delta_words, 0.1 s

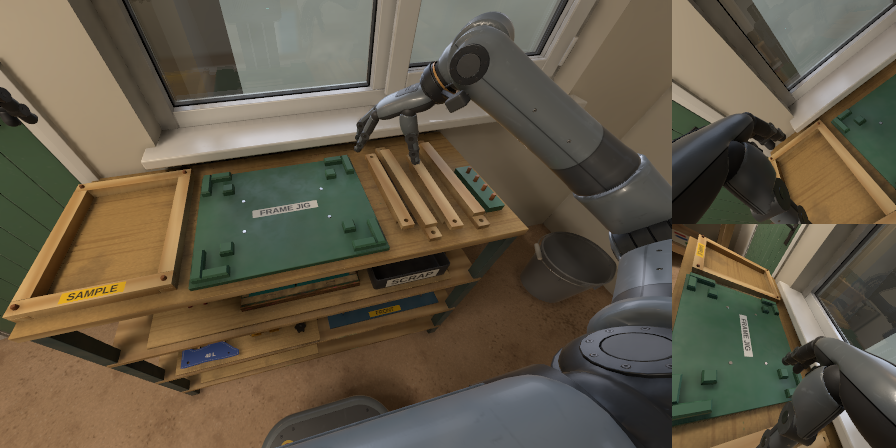R 104 317 461, 0 100 0, -90 0 44, 96, tips 17 -13 122, 29 106 123, 6 107 125, -18 107 121. L -428 183 292, 0 100 0, 24 0 -97, 96, tips 17 13 122, 29 -106 123, 6 -107 125, -18 -107 121. Base. Head -14 50. Camera 488, 0 77 64, 100 0 0

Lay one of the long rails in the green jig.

R right 5 down 1 away 2 ccw 1t500502501i500498501m500498500r500498500 L right 0
